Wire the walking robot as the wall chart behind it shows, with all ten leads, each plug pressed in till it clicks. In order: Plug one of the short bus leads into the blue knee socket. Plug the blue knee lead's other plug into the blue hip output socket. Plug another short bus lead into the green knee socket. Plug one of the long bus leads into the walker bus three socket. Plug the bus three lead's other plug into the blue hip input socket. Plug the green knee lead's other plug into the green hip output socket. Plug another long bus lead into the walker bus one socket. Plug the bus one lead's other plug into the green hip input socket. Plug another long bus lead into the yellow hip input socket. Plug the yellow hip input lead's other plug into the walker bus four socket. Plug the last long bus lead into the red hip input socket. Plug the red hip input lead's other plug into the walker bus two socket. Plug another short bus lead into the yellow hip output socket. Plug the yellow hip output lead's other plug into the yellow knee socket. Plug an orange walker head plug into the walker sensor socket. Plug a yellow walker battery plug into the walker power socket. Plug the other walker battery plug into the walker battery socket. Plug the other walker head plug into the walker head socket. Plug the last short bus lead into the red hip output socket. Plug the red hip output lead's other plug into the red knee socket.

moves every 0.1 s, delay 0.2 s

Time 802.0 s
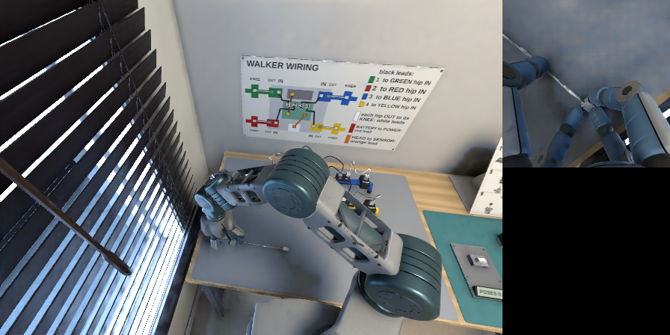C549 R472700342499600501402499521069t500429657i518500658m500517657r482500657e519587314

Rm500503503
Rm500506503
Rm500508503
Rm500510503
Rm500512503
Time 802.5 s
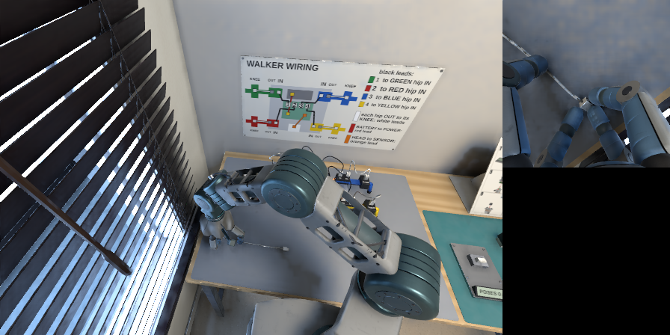C549 R471700342499600501402499521069t500428657i518500658m500516657r482500657e518587314

Ri494500500m500512503r506500500
hold
Ri494500500m500505502r506500500
Ri494500500m500500502r506500500
Rm500494500
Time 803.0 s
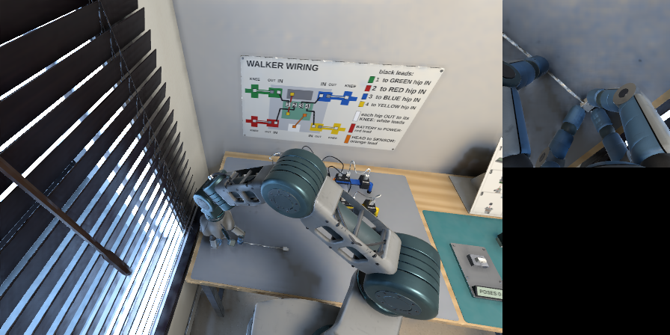C549 R472700342500600501402500521075t500429657i514500658m500523659r485500659e518587314

Rm500493500
Ri492500498m500490497r508500498
Ri490500496m500488495r510500497
Ri487500494m500489495r512500495
hold
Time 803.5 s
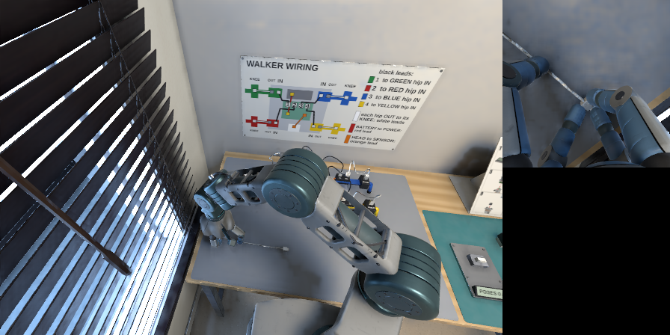C549 R472700342499600501402499521071t500429657i514500660m500519659r485500660e519587314

hold
Ri494500496m500504500r506500496
R501506500499500499500m500506500r507500496
Ri492500495m500507500r508500495
Ri488500494m500508502r512500494
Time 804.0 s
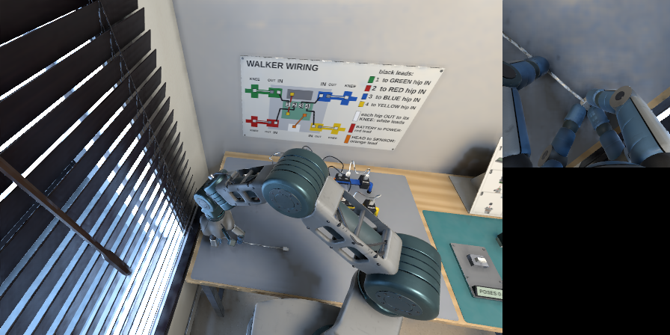C549 R472700342499600501402499521068t500429657i514500659m500516656r486500659e519587314

R501502499i487500493m500507503r514500493
R501497499i487500494m500500501r513500493
R501491500500501500500
R502487503500504500500e508495497
R504484506500509500500
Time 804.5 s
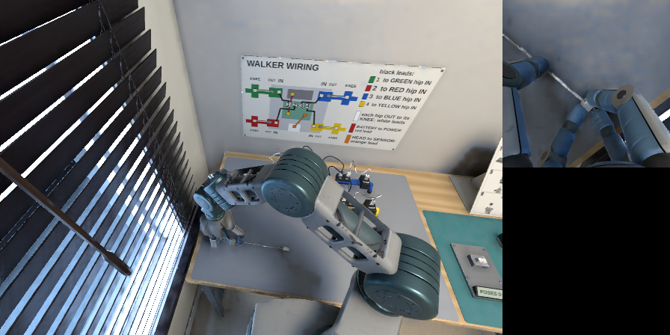C549 R472698342500600500402500522074t500429657i514500659m500522658r487500659e519586314

R506480511500515500500
R509476514500520500500
R513474516500523500500
R517474516500525500500
R521474516500527500500
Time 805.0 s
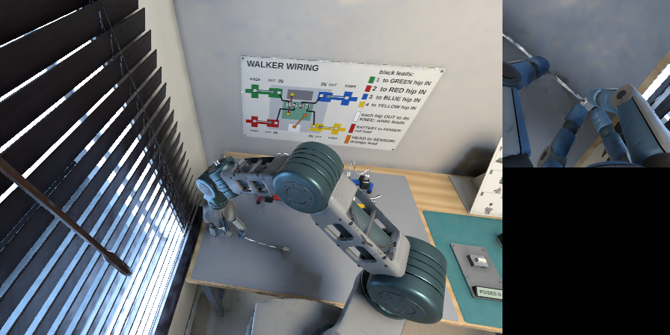C549 R476688348500600500413500549073t500429657i514500659m500522658r487500658e525581314

R524473516499528500500
R525473515499528500500
R526476514500527500500
R527481513500526500500
R528485511500525500500
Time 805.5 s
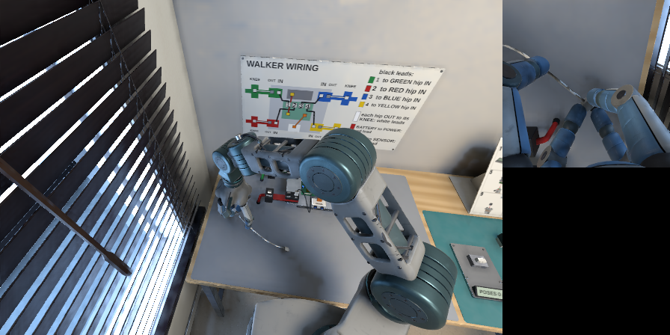C549 R490672356499600500452499588073t500429657i514500659m500522658r487500658e537574313

R528489509500523500500
R529493508500522500500e518497496
R530495508499521500500e518498498
R529497509499520499500e515499499
R527499511500519499500
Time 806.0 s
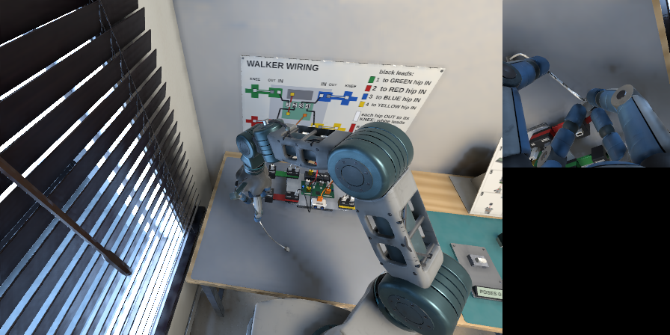C549 R506668361499600500492500600073t500429657i514500659m500522658r487500658e547571312

R523502515500516500500
R518504519500511500500
R512508521500506500500
R506510522500503500500
R504510523
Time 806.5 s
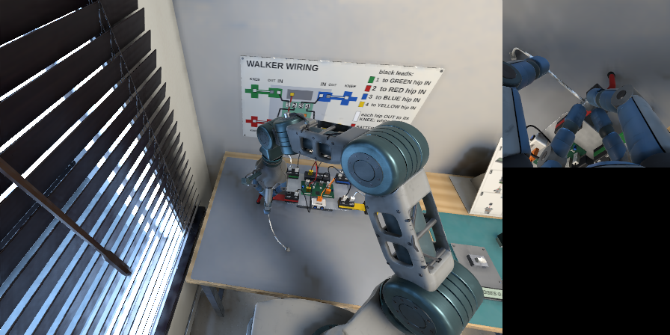C549 R516670370500600500514500599073t500429657i514500659m500522658r487500658e551572315

R504510523
R503508518
R501504509
hold
hold
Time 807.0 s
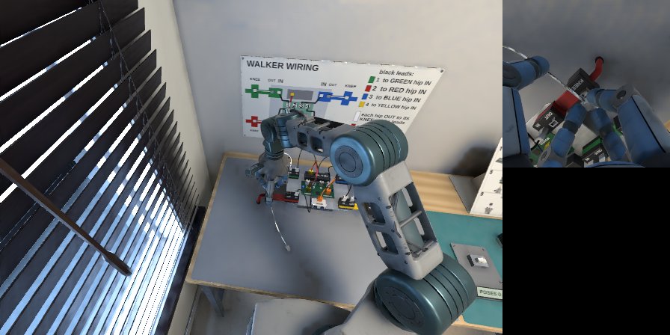C549 R517674379500600500515500599073t500429657i514500659m500522658r487500658e550577323

hold
hold
hold
R500505500
R501510500
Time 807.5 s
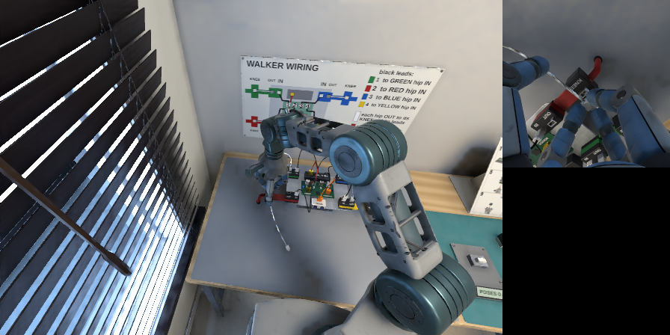C549 R517674379500600500515500599073t500429657i514500659m500522658r487500658e550577323

R501511500
R500508501501501500500
R500506501
R500508501
R500508500
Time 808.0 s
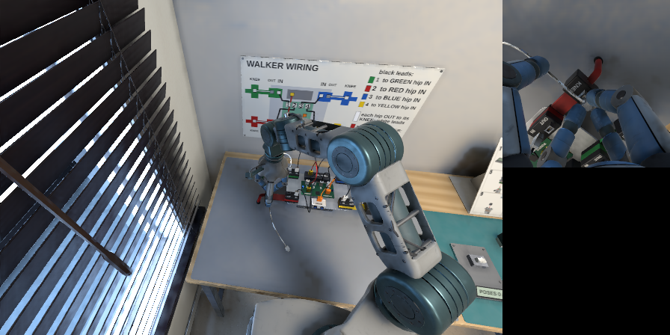C549 R517677380500600501516499599073t500429657i513500659m500521658r487500658e549578324

R500508499
R500507498
hold
R500501499
R500495499
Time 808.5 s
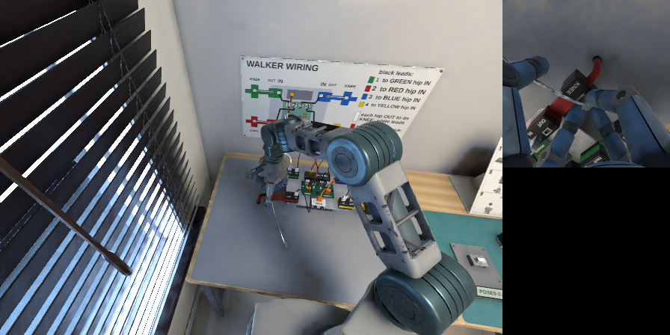C549 R517678380499600501516499599073t500429657i513500659m500521658r487500658e549579324

R500491498
R499487497
R498490491
R498495487
R499498490
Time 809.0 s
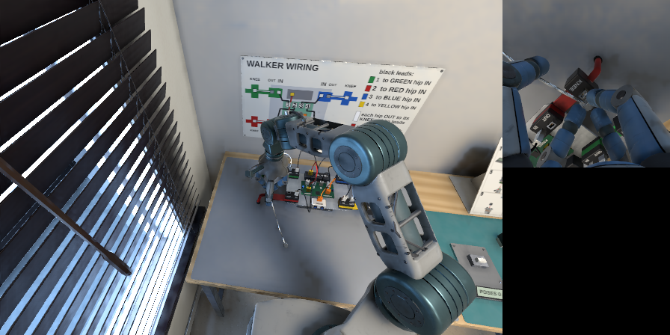C549 R517674377500600501516499599073t500429657i514500659m500521658r487500658e550576322

hold
hold
hold
hold
R499500499499507500500e501503499
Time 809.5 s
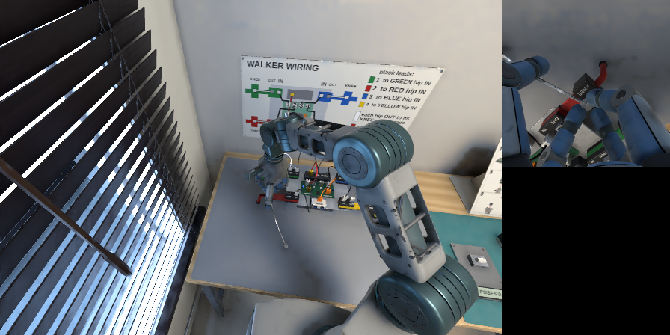C549 R517674375500600501516499599073t500429657i514500659m500521658r487500658e550575320

R497500499500515500500
R497500499500523500500
R496499498500527500500
R497499498500524500500
R498500499500518500500
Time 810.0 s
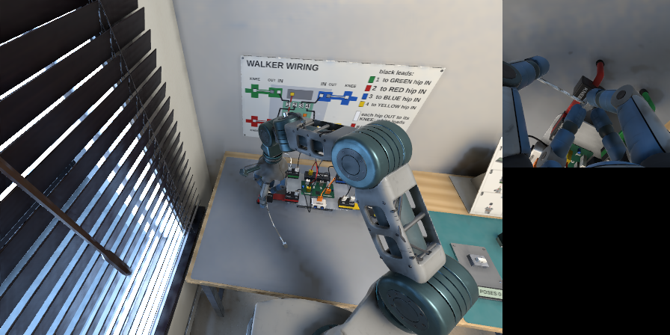C549 R515673375500600500545500589073t500429657i514500659m500521658r487500658e549575320

R499500499500510500500
R499500500500504500500
hold
hold
hold
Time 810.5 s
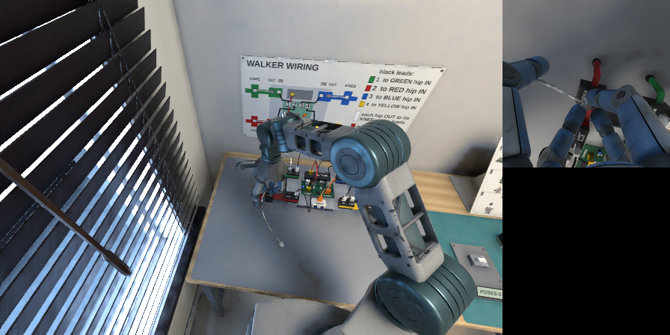C549 R514673374500600501560499580073t500429657i514500659m500521658r487500658e549575320

Rt500519500i493500497m500493500r507500499
Rt500520502i489500496
Rt500514503i488500495r506500499
Rt500511503i487500494m500495499r510500497
Rt500513502i486500493m500493497r514500493
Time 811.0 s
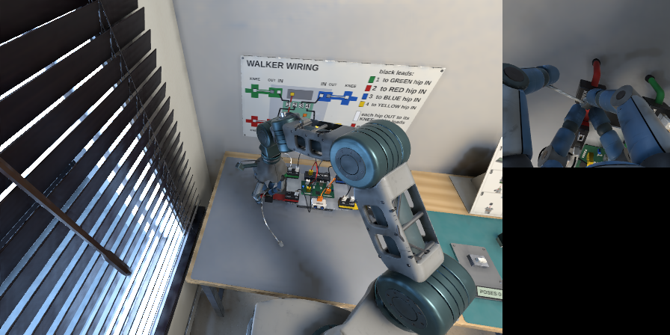C549 R514673374500600501560499580050t500448660i513500659m500517659r485500661e549575320

Rt500516500m500491496r514500493
Rt500517499m500490495
Rt500517498m500491495
hold
hold
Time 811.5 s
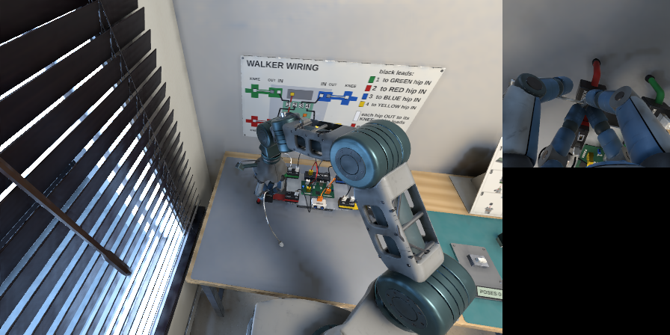C549 R514673374500600501560499580019t500472660i513500659m500511656r485500661e549575320

hold
hold
R500501498499491500500
R501503496499481500500
R502505496499478500500
